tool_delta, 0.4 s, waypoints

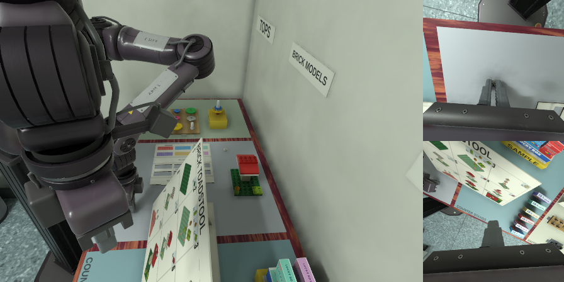R -119 282 171, 0 100 0, 62 0 -78, 0. L -220 623 488, 0 100 0, -8 0 100, 8. Base. Camera 642, 2 59 80, 100 -4 0

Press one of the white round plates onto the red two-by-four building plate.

R500500500500500500501 L496504460500500500492 B500500500
